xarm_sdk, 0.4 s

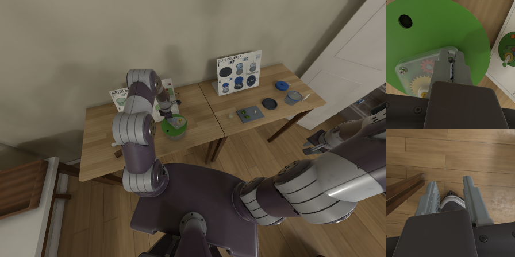R 337 -477 316, 23 -25 -94, -72 -70 1, 34. L 470 274 133, 0 0 -100, 86 52 0, 8. Base. Camera 9 13 871, 50 10 -86, 20 -98 0
right.set_servo_cartesian([336.9, -476.5, 315.7, 179.6, -19.8, -45.5])
right.set_gripper_position(305)
left.set_servo_cartesian([469.6, 274.5, 133.1, -179.9, -0.3, 121.2])
left.set_gripper_position(71)
base.move(0.0, 0.0, 0.0)

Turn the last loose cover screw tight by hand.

right.set_servo_cartesian([336.9, -476.6, 315.7, 179.6, -19.8, -45.5])
left.set_servo_cartesian([469.5, 273.8, 133.4, -179.9, -0.3, 71.3])
left.set_gripper_position(0)
